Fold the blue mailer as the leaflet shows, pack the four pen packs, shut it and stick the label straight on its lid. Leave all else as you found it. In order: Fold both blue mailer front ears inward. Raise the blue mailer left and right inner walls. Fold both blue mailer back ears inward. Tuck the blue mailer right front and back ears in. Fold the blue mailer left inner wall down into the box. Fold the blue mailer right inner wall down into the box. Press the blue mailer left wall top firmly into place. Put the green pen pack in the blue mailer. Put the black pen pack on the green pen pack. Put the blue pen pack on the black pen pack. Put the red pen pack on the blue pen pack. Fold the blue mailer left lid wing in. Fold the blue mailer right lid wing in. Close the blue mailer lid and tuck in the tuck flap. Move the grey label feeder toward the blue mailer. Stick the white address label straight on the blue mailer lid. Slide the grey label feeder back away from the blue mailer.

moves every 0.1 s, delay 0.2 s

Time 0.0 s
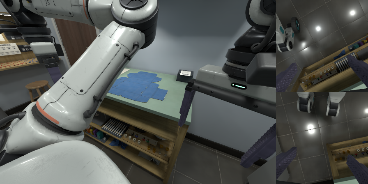C531 R544561290500600500433500574128e584505227 L427552334500600500433500574128e499497313 E548531

hold
R500498500 L500498500
R500493500e500493500 L500493500e500493500
R500487500e500486500 L500487500e500486500
R500482500e500481500 L500482500e500481500
R500477500e499479500 L500477500e499479500
R500475500e499478500 L500475500e499478499
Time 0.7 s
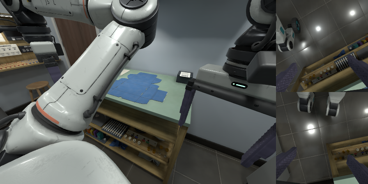C531 R544561290500600500433500574128e584505227 L427552334500600500433500574128e499497313 E548531

R500477500e499479500 L500477500e499479499
R500481500e500481500 L500480500e500481500
R500481500e500481500 L500481500e500481501
R500481500e500480500 L500481500e500480501
R500480500e500480500 L500481500e500480500
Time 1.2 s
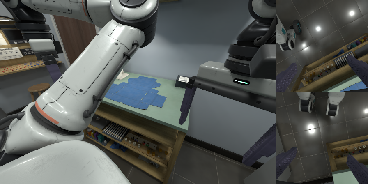C531 R544559290500600500433500574128e583504227 L427550334500600500433500574128e498497313 E548531

R500481500e500481500 L500481500e500481500
R500481500e500481500 L500481500e500481500
R500481500e500481500 L500481500e500480500
R500480500e500480500 L500480500e500480500
R500480500e500480500 L500480500e500480500
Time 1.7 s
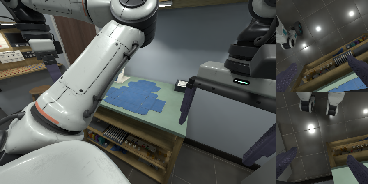C531 R544559290500600500433500574128e583505227 L427550334500600500433500574128e498498313 E548531

R500482500e501481500 L500482500e500481501
R500487500e502483500 L500487500e501482501
R500493500e502489500 L500493500e501489501
hold
hold
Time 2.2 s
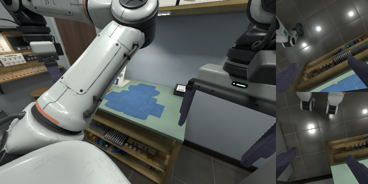C531 R544561290500600500433500574128e584505227 L427552334500600500433500574128e499497313 E548531

hold
hold
hold
R504500500
R522504497498502498500
R554510491495506494500
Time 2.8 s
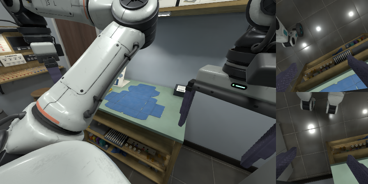C531 R545561290500600500433500574128e584505226 L427552334500600500433500574128e499497313 E548531

R584517481492509492500e523507478
R601522466489510491500e528509470
R602523451486511491500e529512468
R589522444485511493500e524512470
R566518449487508495500e517509476
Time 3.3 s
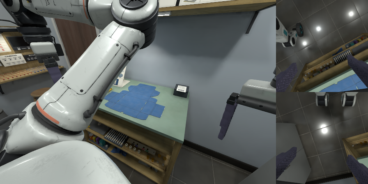C531 R584569278511598485445519582128e597510214 L427552334500600500433500574128e499497313 E548531

R539511466491505497500
R515504485
R503500497498500499500
R500499500499500499500
hold
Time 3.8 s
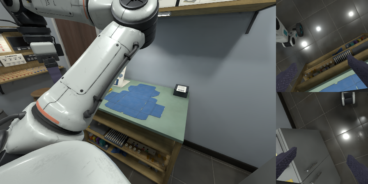C531 R608576259514593467456535582128e602513206 L427552334500600500433500574128e499497313 E548531

hold
hold
L498500500500499501500
L496500499500497501500
L495500498499495502500
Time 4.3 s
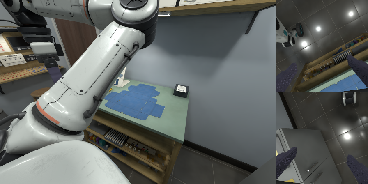C531 R608576259514593467456536582128e602513206 L427552334499600500432499574128e499497313 E548531

L493499498499493503500e501508508
L492498498499492504500e500511510
L490498498499491505500e500512510
L488497497499489506500e500513512
L487496496500488506500e499514513
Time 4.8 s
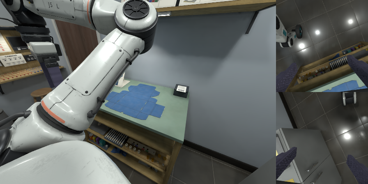C531 R608576259514593467456536582128e602513206 L422551332492600498422495562128e499502318 E548531

L486496495500487508500e499518514
L485494494499485509500e499520515
L484492494500484510500e497521516
L483490494501483512500e496524516
L482488493501482513500e495527517
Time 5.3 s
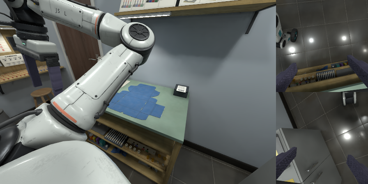C531 R608576259514593467456536582128e602513206 L415548330478597494410483541128e498512326 E548531

L483485493501481514500e493528517
L484482492502480516500e492530516
L485479492504481518500e492533515
L487476493505481520500e489535515
L490473493505481521500e486535514
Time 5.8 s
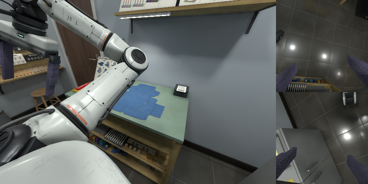C531 R608576259514593467456536582128e602513206 L406539325454588486411454506128e494528335 E548531

L493470494506481523500e483537513
L496468496507482526500e480539511
L501466498508484527500e478537509
L507464500509485529500e475536507
L512463502509487531500e472537505
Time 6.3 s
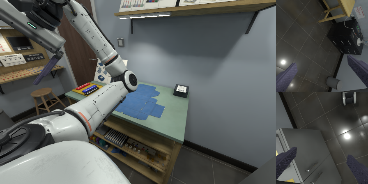C531 R608576259514593467456536582128e602513206 L403520323423558474451419467128e484549341 E548531

L518464506510490532500e472537502
L525466509511492534500e469534500
L531469512511494535500e465532498
L537473516510498536500e463529496
L543478520509501537500e461526494
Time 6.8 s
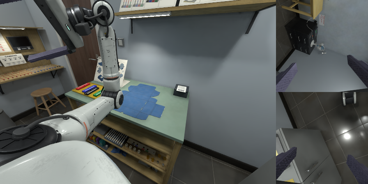C531 R608576259514593467456536582128e602513206 L417501328406505467515418445128e467569342 E548531

L548486523509504538500e459522492
L552495525508508538500e458518490
L554504527505511538500e458514488
L556513529502514538500e457509488
L557519534496517539500e456502488
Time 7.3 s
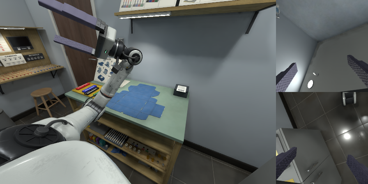C531 R608576259514593467456536582128e602513206 L443497340418448474553451431128e444580337 E548531

L561516546484517541500e454493488
L569510560470511545500e455480491
L578509562464502547500e461473494
R500500500 L581512551470496546500e473472498
L579514533481493544500e483475500
